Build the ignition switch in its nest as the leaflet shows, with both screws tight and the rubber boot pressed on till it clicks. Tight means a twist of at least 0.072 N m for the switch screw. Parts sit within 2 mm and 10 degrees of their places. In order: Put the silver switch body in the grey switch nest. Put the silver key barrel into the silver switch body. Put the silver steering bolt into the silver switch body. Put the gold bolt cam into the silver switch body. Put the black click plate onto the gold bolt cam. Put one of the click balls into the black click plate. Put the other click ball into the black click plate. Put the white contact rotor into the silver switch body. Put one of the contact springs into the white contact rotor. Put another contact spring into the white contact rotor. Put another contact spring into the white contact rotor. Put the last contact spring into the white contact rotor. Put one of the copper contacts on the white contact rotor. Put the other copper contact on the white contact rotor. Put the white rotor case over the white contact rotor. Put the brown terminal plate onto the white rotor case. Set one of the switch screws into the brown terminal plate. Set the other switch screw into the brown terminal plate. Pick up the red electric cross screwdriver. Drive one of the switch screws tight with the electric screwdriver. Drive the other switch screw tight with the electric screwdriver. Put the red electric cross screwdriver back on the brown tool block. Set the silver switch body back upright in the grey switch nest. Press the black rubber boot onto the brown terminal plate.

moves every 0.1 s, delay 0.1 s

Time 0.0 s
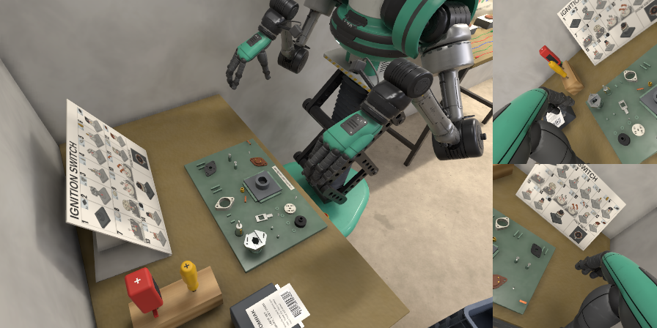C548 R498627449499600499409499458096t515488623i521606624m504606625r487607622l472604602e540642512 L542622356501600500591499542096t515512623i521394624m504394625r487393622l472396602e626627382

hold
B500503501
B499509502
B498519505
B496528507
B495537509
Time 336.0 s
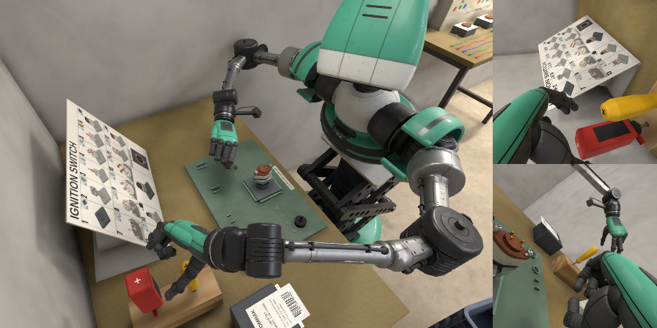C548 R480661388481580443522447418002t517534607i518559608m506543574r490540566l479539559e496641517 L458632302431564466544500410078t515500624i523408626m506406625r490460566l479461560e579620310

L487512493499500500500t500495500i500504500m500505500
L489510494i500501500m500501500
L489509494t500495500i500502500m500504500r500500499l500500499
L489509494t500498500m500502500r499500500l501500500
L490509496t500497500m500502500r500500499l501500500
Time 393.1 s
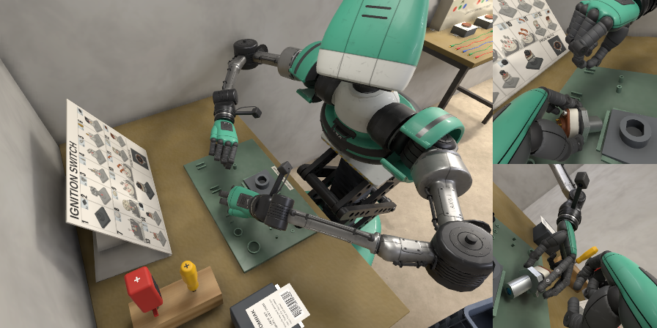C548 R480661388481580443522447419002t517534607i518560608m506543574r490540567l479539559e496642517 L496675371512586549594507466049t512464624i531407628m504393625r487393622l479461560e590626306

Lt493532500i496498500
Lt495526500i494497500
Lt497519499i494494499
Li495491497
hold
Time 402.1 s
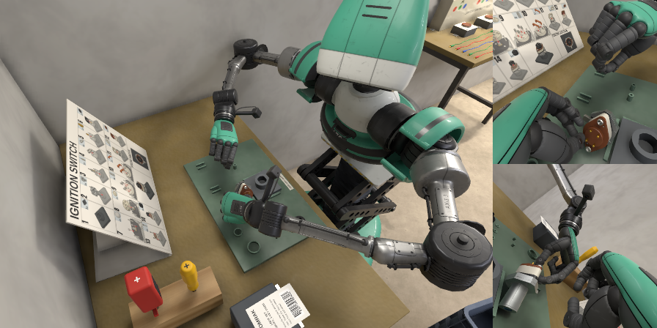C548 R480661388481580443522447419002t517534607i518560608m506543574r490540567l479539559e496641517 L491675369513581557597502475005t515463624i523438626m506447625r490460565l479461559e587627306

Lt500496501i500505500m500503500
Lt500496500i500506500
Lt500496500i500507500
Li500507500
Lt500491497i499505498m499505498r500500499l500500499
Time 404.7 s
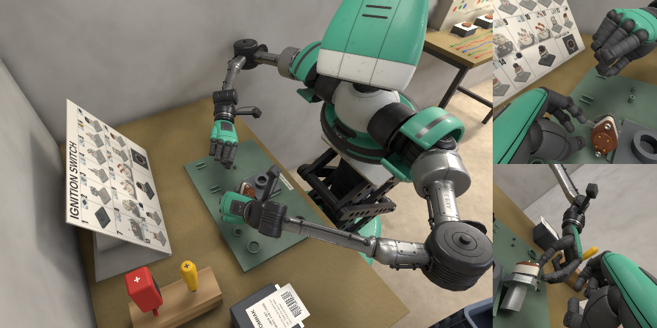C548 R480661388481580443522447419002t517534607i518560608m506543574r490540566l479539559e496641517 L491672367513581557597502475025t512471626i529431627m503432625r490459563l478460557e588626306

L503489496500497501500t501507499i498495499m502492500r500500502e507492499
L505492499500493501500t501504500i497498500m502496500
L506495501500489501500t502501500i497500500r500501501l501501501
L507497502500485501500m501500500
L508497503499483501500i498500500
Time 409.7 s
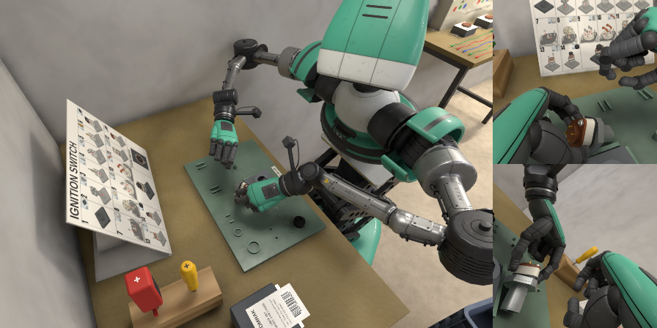C548 R480661388481580443522447419002t517534607i518560608m506543574r490540567l479539559e496641517 L496675376465582546587510549033t515478625i525431626m506430626r491460566l478461559e592618306

Lt500496499i499509499m500507499
Li498510499m501508499
Lt499496499m501508499
Lt499496500i499505499m500508499
Lt499497499m500508498
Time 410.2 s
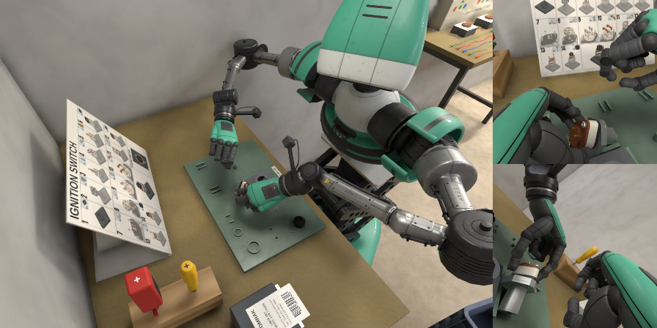C548 R480661388481580443522447418002t517534607i518560608m506543574r490540567l479539559e496641517 L496674375465582546586510549030t516481625i525435627m506435627r491460566l478461559e593618306

Lm500509498
Lt500492499i498507499m500504498
Lt500488499i498509498m500504498r499500499l501499499
Lt501483497i498510497m500504497r499500497l501499497
Lt502487498i498509497m500503498
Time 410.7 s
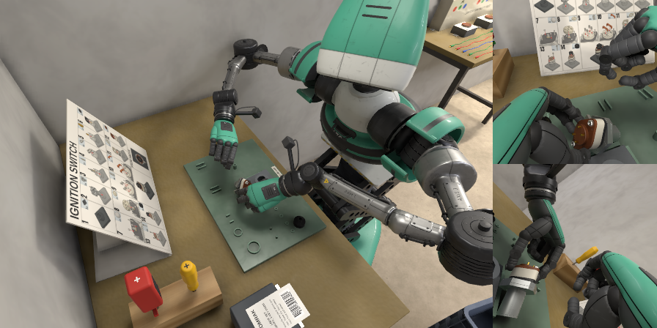C548 R480661388481580443522447419002t517534607i518560608m506543574r490540567l479539559e496641517 L496675376465582546587509549025t513479625i525436627m506442625r490460565l479461559e592618306

Lt503488498i498510497m500503499r500500497l501499498
Lt502492498r500500497l501499498
Lt501494499i499505499m500503500r500500497l500500498
Lt500499500i500503500m500501500r500500497l500500498
Lt500503501i500501501m500500501r500499498l500500498
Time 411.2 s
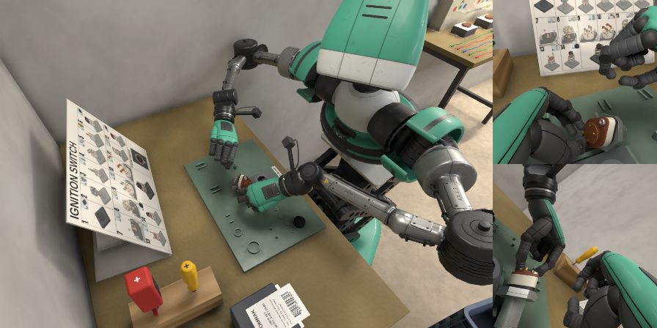C548 R480661388481580443522447419002t517534607i518560608m506543574r490540567l479539559e496641517 L496675376465582546587509549004t516465622i523446624m506446624r490460560l478460555e592618306

Lt500502501i500501500m500500501
Lt500499500i500502499m500502500r500498499
Lt500496499i500503499m500503499l501499499
Lt500495499i500504499m500503499r499499499
Lt500495499m500503499r499499498l500499499
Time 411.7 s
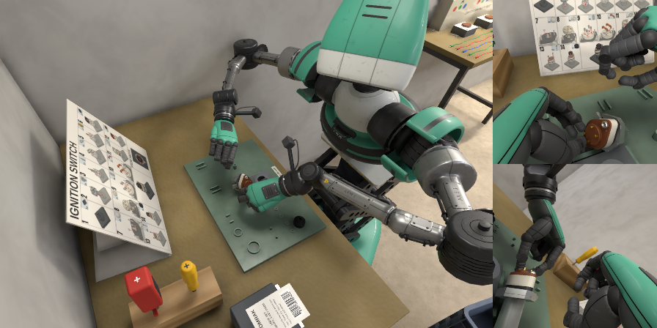C548 R480661388481580443522447419002t517534607i518560608m506543574r490540567l479539559e496641517 L496675376465582546587509549002t516465623i523447624m506448624r490458558l478459553e592618306

Lt500496499i499504499m500503499l500500499
Lt500497499l500500499
Li499504500m500502500r500499499
Lt500497500i499504499
Lm500502500
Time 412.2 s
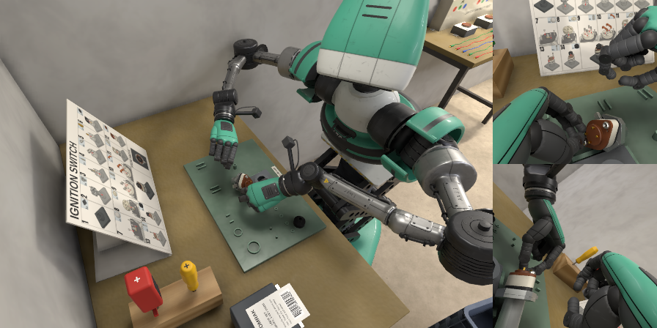C548 R480661388481580443522447419002t517534607i518560608m506543574r490540567l479539559e496641517 L496675376465582546587509549000t516460622i523449625m506451623r490457556l477459551e592618306

Lt500497500i499506498
L501498500i499507498m500502499
L502496498t499497499m500502499
L502495498
hold
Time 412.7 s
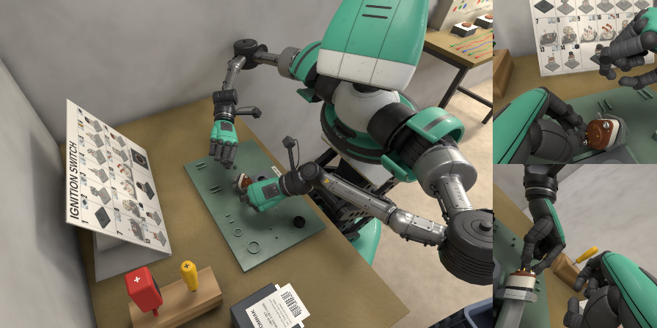C548 R480661388481580443522447419002t517534607i518560608m506543574r490540567l479539559e496641517 L496674375465582546587510549000t517457622i524449626m506454623r490457556l477459551e594618306

hold
hold
Ll501500500
hold
hold
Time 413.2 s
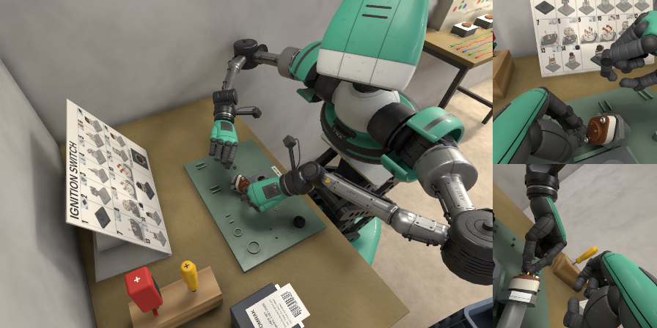C548 R480661388481580443522447419002t517534607i518560608m506543574r490540567l479539559e496641517 L497674375465582546587509549000t516457622i523452625m506454623r490457556l478459551e594617306

Lt499505501i500499500m500497502
Lr500501502l501500501
Lt499504501m500497502r500501503l501501502
Lt499504501i500499500m500496501r500502502
Lt499510502i502489502m500487502r500502503l500500502
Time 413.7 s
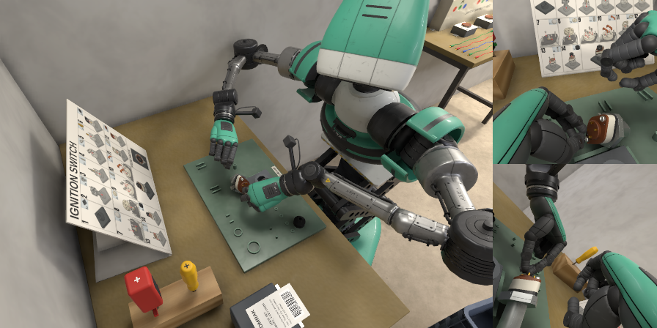C548 R480661388481580443522447419002t517534607i518560608m506543574r490540567l479539559e496641517 L497674375465582546587509549000t516462623i523450625m506452625r490458558l479459553e594617306

Lt499520502i502477502m500476502r500501505l500501503
Lt500522501i501471501m500476501r500501504
Lt500516500i499482499m500481499
Lt500507500i498491499r500500502l500500502
Li499498499r500500502
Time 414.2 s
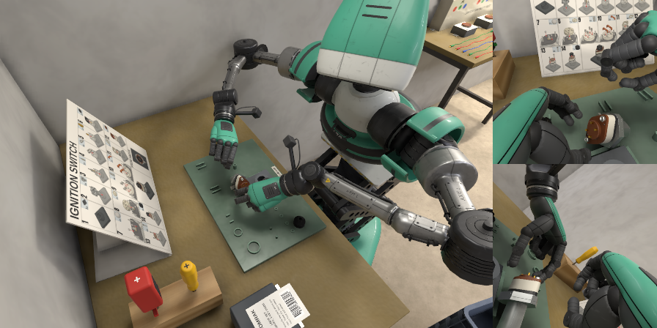C548 R480661388481580443522447419002t517534607i518560608m506543574r490540567l479539559e496641517 L497674375465582546587509549049t515486624i525421626m506422626r490460563l479460556e594617306

Lr500500502l500500502
Lr500500502l500500502
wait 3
L500498502501499499500l501501500
L498497504502498497500
L496495506504497495500
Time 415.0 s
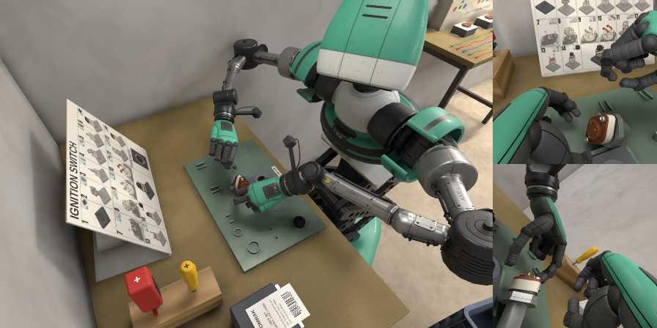C548 R480661388481580443522447419002t517534607i518560608m506543574r490540567l479539559e496641517 L497674375465582546587509549052t515487625i524420626m506420625r490460566l478461559e593617306

L495494507505496494500
L496494508506495495500
L497495508505495495500
L497498506503497496500
L497499505502499498500
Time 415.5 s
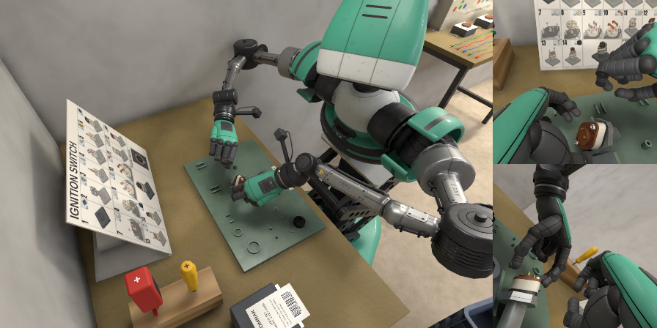C548 R480661388481580443522447418002t517534607i518560608m506543574r490540567l479539559e496641517 L495671379469580551583497556052t515487625i524420626m506420625r490460566l479461559e588614308

L498503504
L498504504
L498505504
L497505504500499500500
L498506504
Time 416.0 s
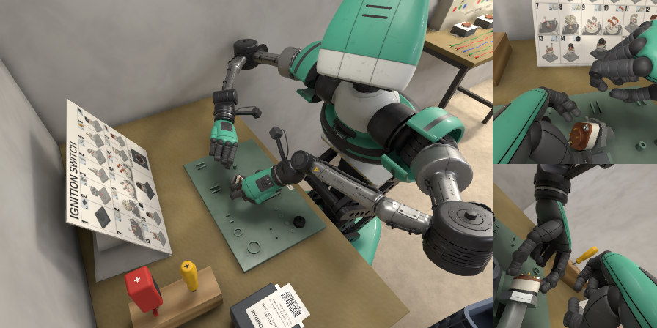C548 R480661388481580443522447418002t517534607i518560608m506543574r490540567l479539559e496641517 L493672381470580552582494556052t515487625i524420626m506420625r490460566l479461559e585615309

L498506504
hold
L500501501
hold
hold
Lt500495500i500505500m500505500
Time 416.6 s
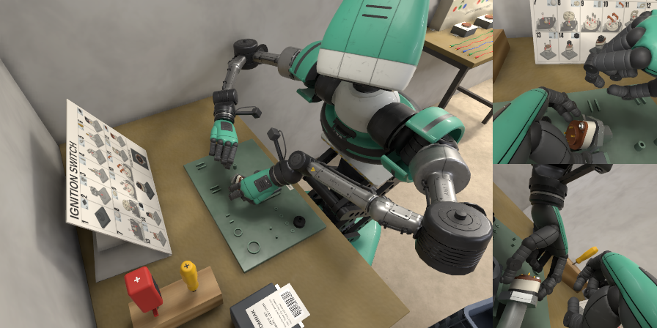C548 R480661388481580443522447419002t517534607i518560608m506543574r490540567l479539559e496641517 L493675383470580552582494557052t515487625i524420626m506420625r490460566l479461559e583616310

hold
L500500501t500495500i500505500m500505500
Lt501496499
Lt501486498i499507499m500506499r500500498l500499498
Lt500497500i500502500m500501500r500500499l500499500
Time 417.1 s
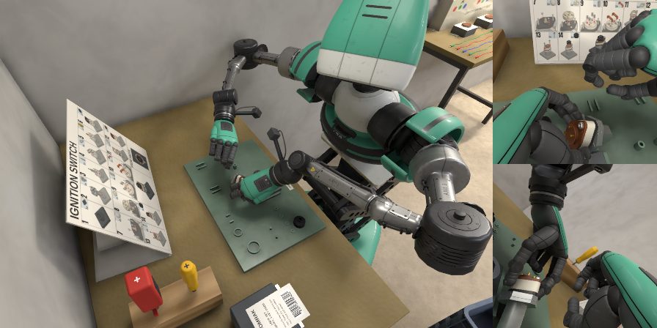C548 R480661388481580443522447419002t517534607i518560608m506543574r490540567l479539559e496641517 L493675383470580552582494557036t515478624i524427625m506427625r490460566l479461559e582616310

Lt500502500i500499500r500500501l500500501
Lr500500501
hold
L500500500
hold
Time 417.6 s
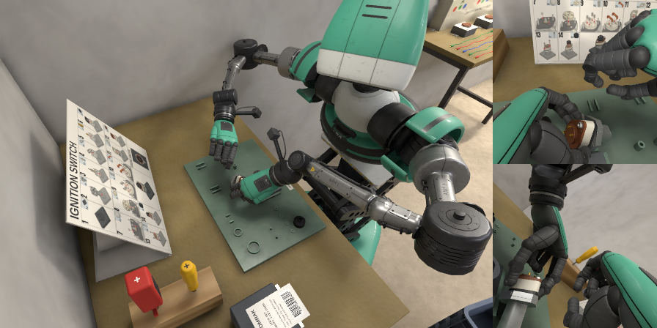C548 R480661388481580443522447419002t517534607i518560608m506543574r490540567l479539559e496641517 L492675383470580552582494557039t515480624i524426625m506426625r490460566l478461560e582616310

hold
hold
hold
hold
hold
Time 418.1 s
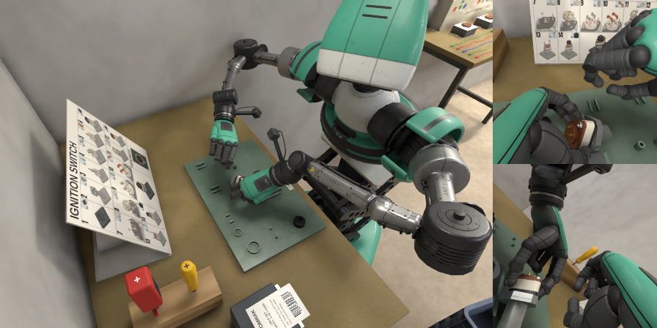C548 R480661388481580443522447419002t517534607i518560608m506543574r490540567l479539559e496641517 L492675383470580552582494557039t515480624i524426625m506426625r490460566l478461560e582616310

hold
hold
hold
hold
hold
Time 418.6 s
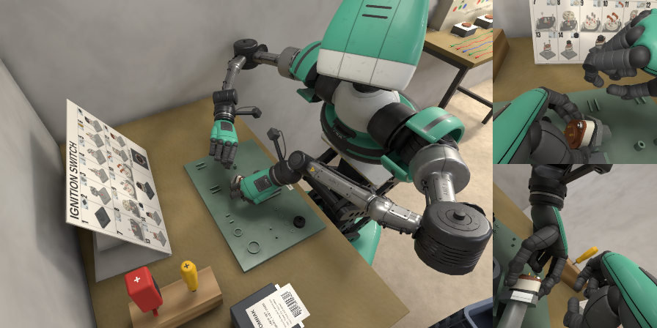C548 R480661388481580443522447419002t517534607i518560608m506543574r490540567l479539559e496641517 L492675383470580552582494557039t515480624i524426625m506426625r490460566l478461560e582616310

hold
hold
hold
hold
hold
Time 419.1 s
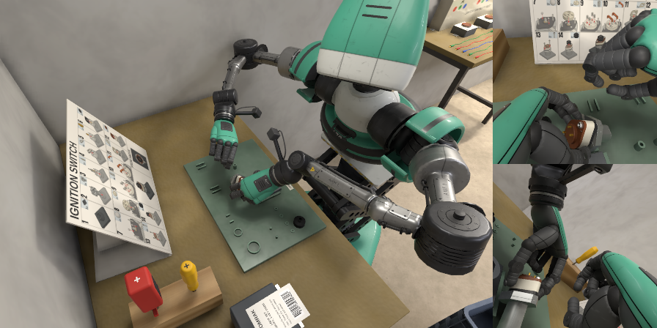C548 R480661388481580443522447419002t517534607i518560608m506543574r490540566l479539559e496641517 L492675383470580552582494557039t515480624i524426625m506426625r490460566l478461560e582616310

hold
hold
hold
hold
hold
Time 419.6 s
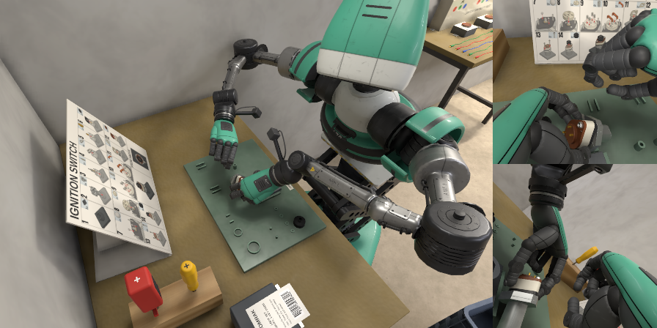C548 R480661388481580443522447419002t517534607i518560608m506543574r490540567l479539559e496641517 L492675383470580552582494557039t515480624i524426625m506426625r490460566l478461560e582616310

hold
hold
hold
hold
hold
